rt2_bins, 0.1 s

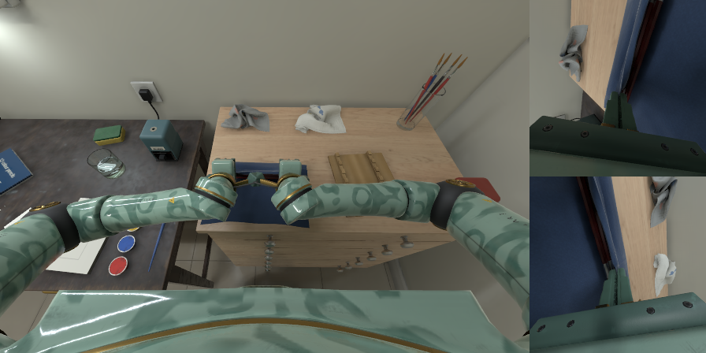R 447 -58 865, 72 0 -69, 69 -1 72, 2. L 452 95 863, 73 -1 -68, -68 1 -73, 2. Base. Head 0 58. Camera 143 0 1339, 53 0 -85, 0 -100 0

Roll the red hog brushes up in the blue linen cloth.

0 125 128 126 128 125 128 248 125 128 126 128 125 128 248 128 128 128 128 128
